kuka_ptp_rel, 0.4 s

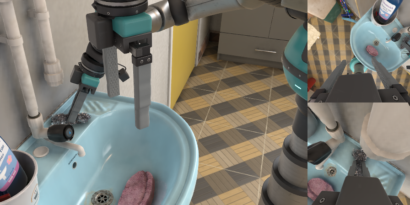R joints 23 63 -28 101 48 -72 44, 455 -386 855, 43 -14 -89, -33 -94 -1, 15. L joints 111 4 -95 61 -70 97 -123, 461 -38 1099, 0 0 -100, 0 -100 0, 80. Torso joints 241. Camera 628 317 1365, -42 -71 -56, -86 51 0

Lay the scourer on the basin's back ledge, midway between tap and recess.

R: PTP_REL {A1 -0.17, A2 -0.01, A3 -0.09, A4 -0.52, A5 0.31, A6 0.85, A7 -1.16}
R: GRIP(9.8)
L: PTP_REL {A1 -0.02, A2 -0.04, A3 -0.01, A4 -0.10, A5 -0.01, A6 0.01, A7 -0.05}
